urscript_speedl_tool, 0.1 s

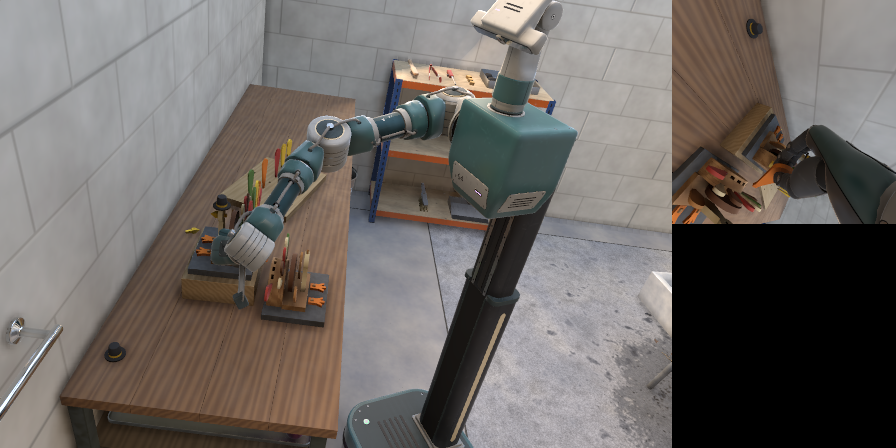R -117 726 938, 35 60 72, -94 23 27, 1, tips 15 38 125, 23 53 126, 6 55 125, -10 43 56, -22 42 51. Base. Camera 960, 7 54 84, 99 -13 0

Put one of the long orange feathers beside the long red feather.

speedl(in_tool([0.084, -0.011, 0.132, -0.05, -0.03, 0.00]), a=5)
rq_move(255)
set_thumb([0.000, 0.000, 0.000])
set_index([0.000, 0.000, 0.000])
set_middle([0.000, 0.000, 0.000])
set_ring([0.000, 0.000, 0.000])
set_little([0.000, 0.000, 0.000])
set_base([0.000, 0.000, 0.00])
